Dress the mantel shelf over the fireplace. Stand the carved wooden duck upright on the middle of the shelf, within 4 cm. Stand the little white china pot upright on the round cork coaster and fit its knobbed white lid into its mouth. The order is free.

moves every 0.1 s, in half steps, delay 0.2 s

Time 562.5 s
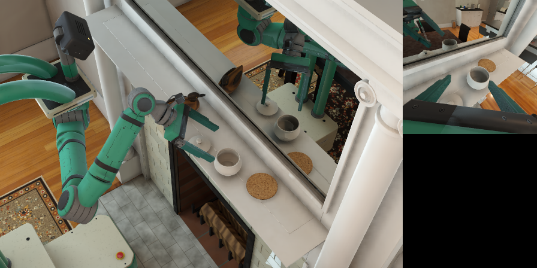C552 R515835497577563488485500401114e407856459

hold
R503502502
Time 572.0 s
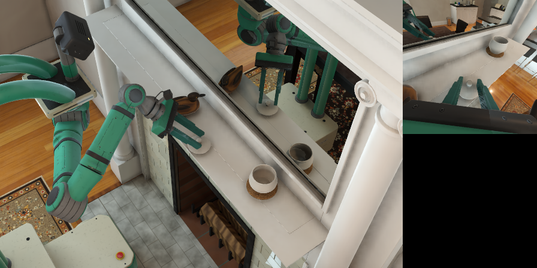C552 R500847515576564486482500402042e399851458

R503502502500500500460
R502502501500500500466
hold
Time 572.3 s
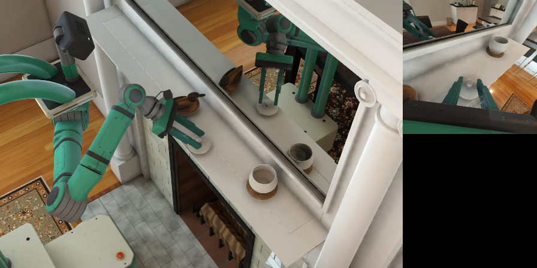C552 R500847515576564486482500402020e399851458

hold
hold
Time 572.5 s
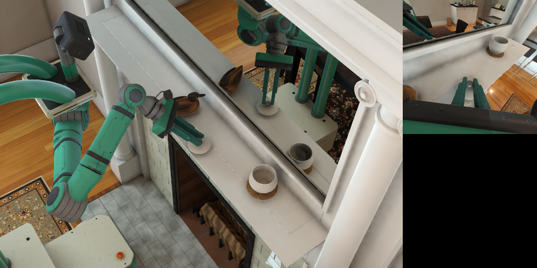C552 R500847515576564486482500402019e399851458

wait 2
R502474504499496502500
R504442505500490504500
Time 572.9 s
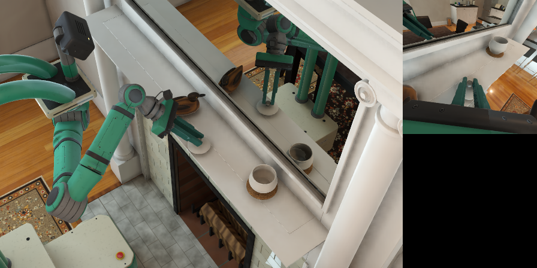C552 R500847515576564486482500402019e399851458

R509418501501486505500
R519408491500484504500
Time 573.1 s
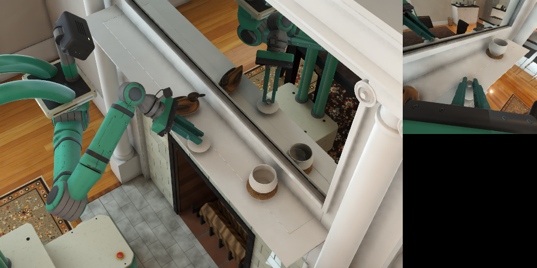C552 R500841516575565489486500401019e399848459

R542424472500484504500
R567450454500484504500
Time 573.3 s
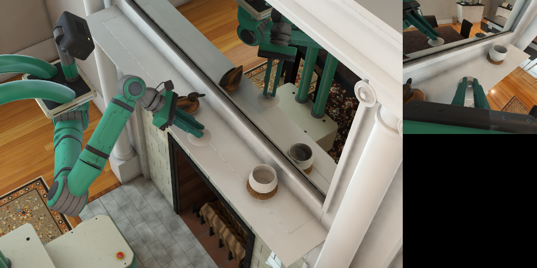C552 R502830515574567494492500400019e401843461

R581478441500484504500
R586496437500484504500
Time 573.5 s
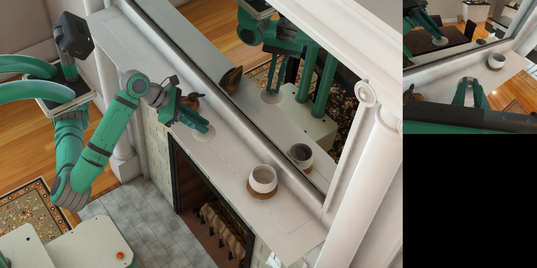C552 R509824509573568499498500400019e406841462

R588506434500486504500
R587506435498486503500
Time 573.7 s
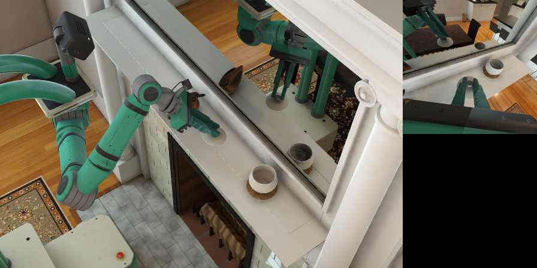C552 R518823502571570504505500400019e411842463

R589504436498484503500
R590504435498484503500
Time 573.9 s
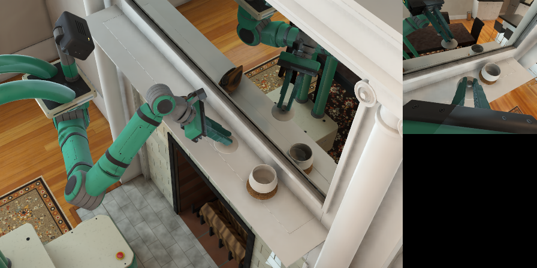C552 R529823493569572509513501401019e416843465

R588508434497486505500
R583510438497486505500
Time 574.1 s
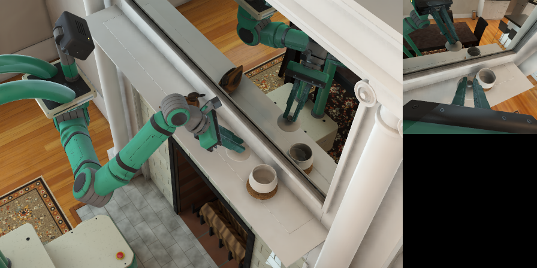C552 R536823488567573513518501402019e423842468

R566518451
R545526466498498499500
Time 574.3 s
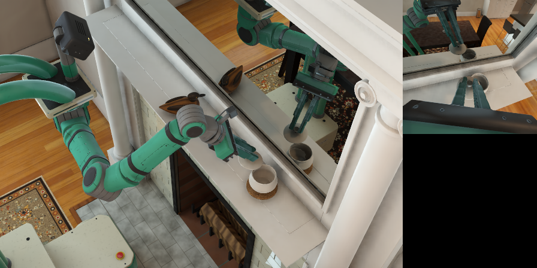C552 R545824481564575517524501403019e431839473

R524520484
R509510496
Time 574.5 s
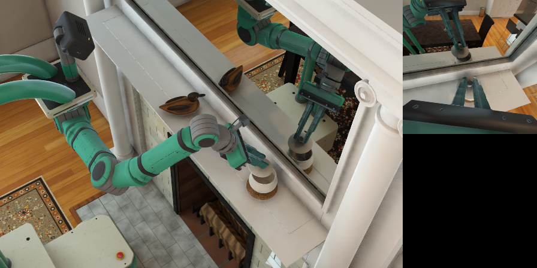C552 R551827476564575518526501403019e434839475

hold
hold
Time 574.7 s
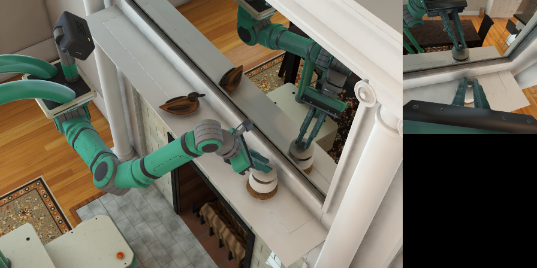C552 R551827476564575517525500403019e435840475

R502510501
R503516502
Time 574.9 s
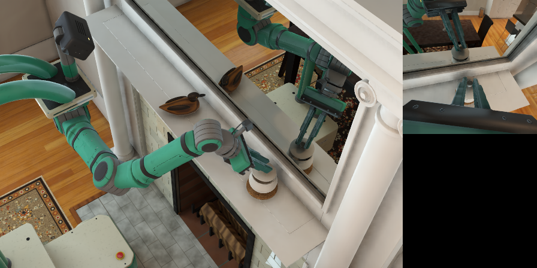C552 R551827476564575517525500403019e435840475

R505516503
R507512504499500497500
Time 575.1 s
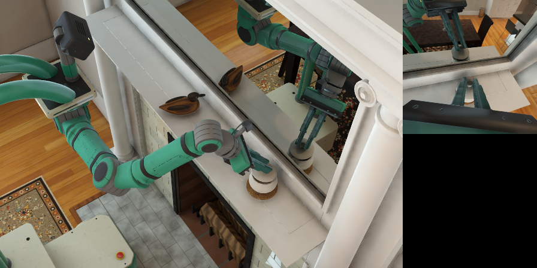C552 R551829476564575517525500403019e435841474

R504510500502500489500
R500508500506500482500
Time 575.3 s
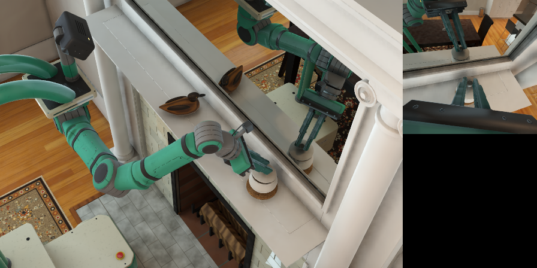C552 R552830476565574517525500403019e434842474

R496508500507500481500
R497510501505500484500
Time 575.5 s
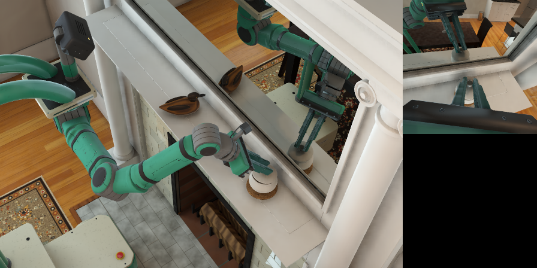C552 R551830476570570518525500403019e431847470

R497506501503500490500
hold
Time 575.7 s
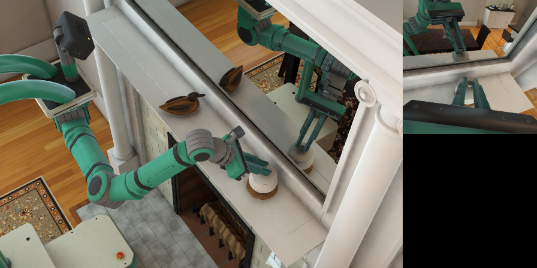C552 R551831476574565519525500403019e428852468

hold
hold
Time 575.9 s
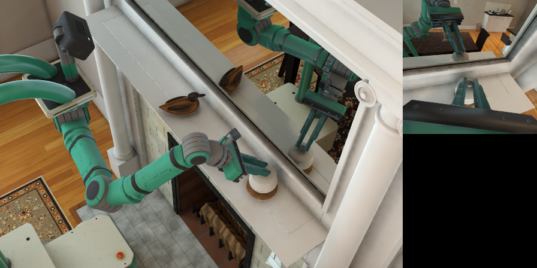C552 R551831476575563520525500403019e427853467

R503504502499500502523
hold
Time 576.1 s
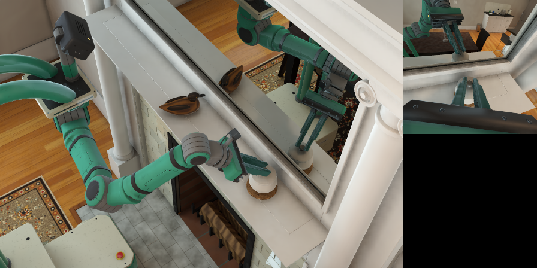C552 R551831476575563520525500403019e427853467

hold
R502502501
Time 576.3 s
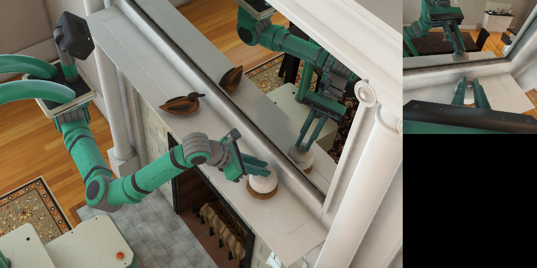C552 R551831476575564519525500403042e428853467

hold
hold
hold
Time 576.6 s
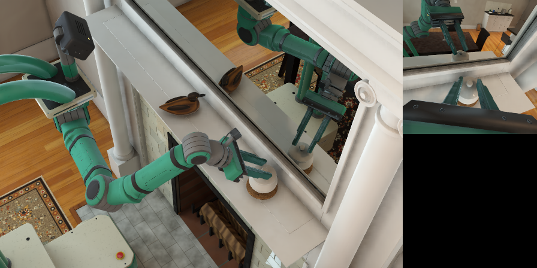C552 R551831476574564519525500403042e428853467

R489484498500500500540
R475462495500500500540
R461442491500500500540
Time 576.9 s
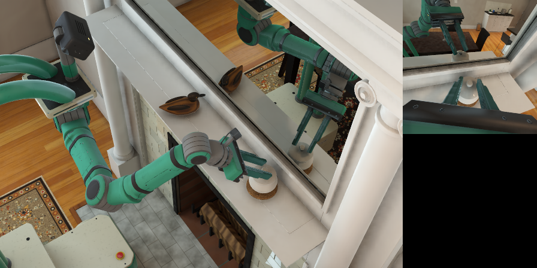C552 R550831476574564520525500403042e427852467

R453432489500500500516e474452501
R449426488
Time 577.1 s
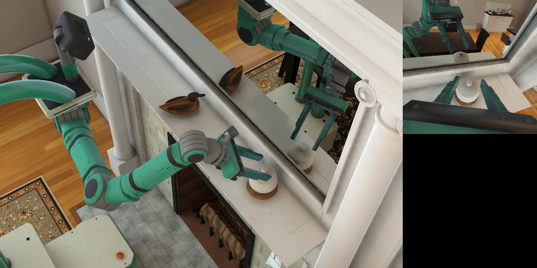C552 R547825475575564520525500403090e425848467

R453430489
R463442492
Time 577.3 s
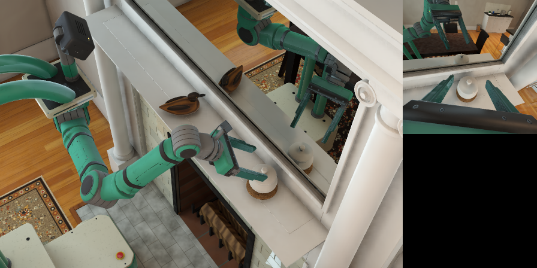C552 R541817473575563520525500403096e423843468

R474462494
R488482497
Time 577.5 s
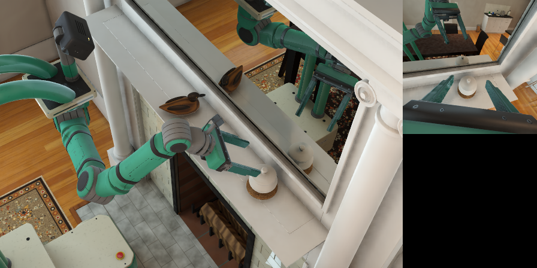C552 R535808471575564520525500403096e421838468

R497496501
hold
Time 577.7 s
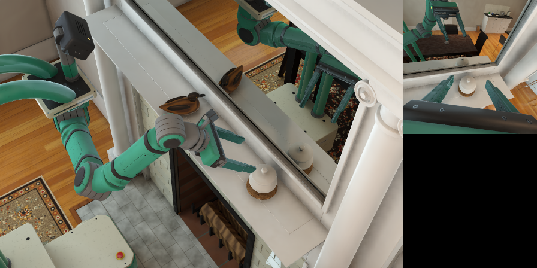C552 R533805471575564520525500403096e421836469

hold
hold
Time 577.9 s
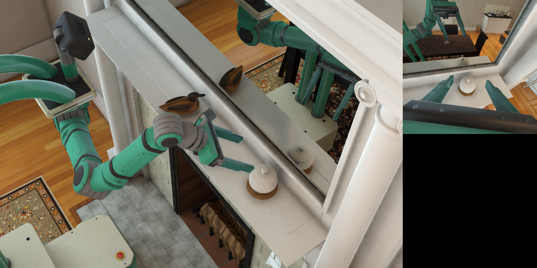C552 R533805471575564520525500403096e421836469

hold
hold
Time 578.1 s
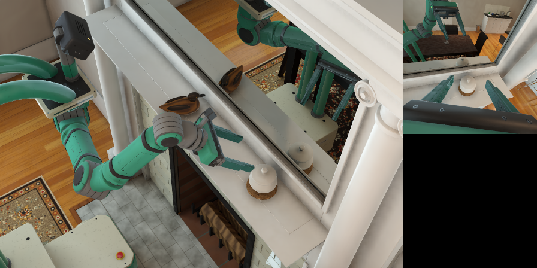C552 R533805471575564520525500403096e421836469

hold
hold
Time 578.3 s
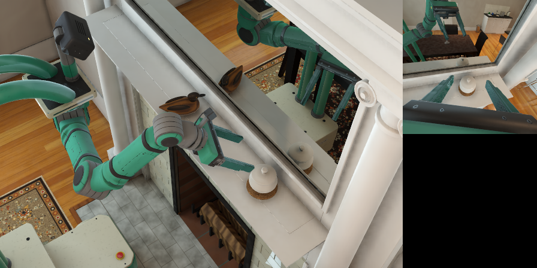C552 R533805471575564520525500403096e421836469

hold
hold
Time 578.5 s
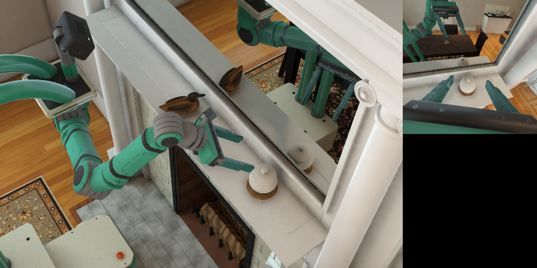C552 R533805471575564520525500403096e421836469

done
